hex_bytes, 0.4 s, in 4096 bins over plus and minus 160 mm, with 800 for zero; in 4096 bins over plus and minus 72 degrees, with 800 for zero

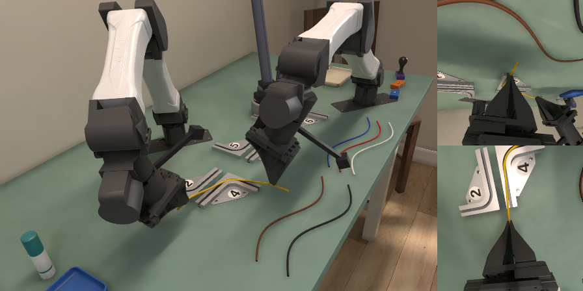R -103 446 518, 21 94 26, 80 -2 -60, 2. L 83 450 565, -44 90 7, -48 -17 -86, 1. Camera 491, -4 53 85, 100 8 0

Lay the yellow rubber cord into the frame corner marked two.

6ED7736907DE7B480DFFF5A36B28017998D14EEFFF
